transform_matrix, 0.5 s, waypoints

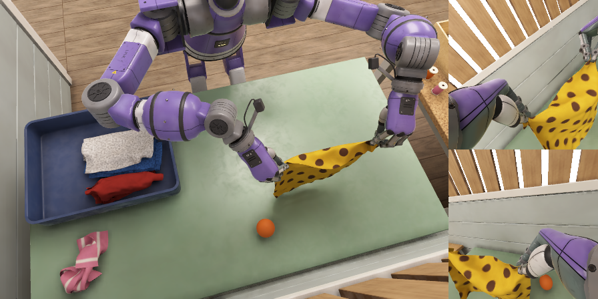R 567 29 304, 0 64 -77, 100 1 1, 0, tips 13 42 124, 20 49 125, 2 48 126, -13 47 121. L 568 280 333, 17 -10 -98, -93 31 -19, 0, tips 14 -46 124, 23 -51 126, 3 -49 126, -12 -47 121. Base. Camera 766 -184 1040, -36 10 -93, 25 97 1
right matrix: -0.012 1.000 0.002 0.567 0.765 0.008 0.644 0.029 0.644 0.009 -0.765 0.304; gripper: 0.000; thumb: 0.013 0.042 0.124; index: 0.020 0.049 0.125; middle: 0.002 0.048 0.126; ring: -0.013 0.047 0.121
left matrix: -0.324 -0.931 0.169 0.568 -0.945 0.310 -0.102 0.280 0.043 -0.193 -0.980 0.333; gripper: 0.000; thumb: 0.014 -0.046 0.124; index: 0.023 -0.051 0.126; middle: 0.003 -0.049 0.126; ring: -0.012 -0.047 0.121
base: 0.000 0.000 0.000

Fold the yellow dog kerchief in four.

right matrix: 0.008 1.000 0.006 0.586 0.841 -0.010 0.541 0.037 0.541 0.001 -0.841 0.328; thumb: 0.018 0.067 0.113; index: 0.019 0.034 0.119; middle: 0.005 0.039 0.121
left matrix: -0.086 -0.988 0.131 0.587 -0.996 0.081 -0.047 0.289 0.036 -0.135 -0.990 0.311; thumb: 0.018 -0.072 0.111; index: 0.019 -0.032 0.117; middle: 0.005 -0.038 0.121
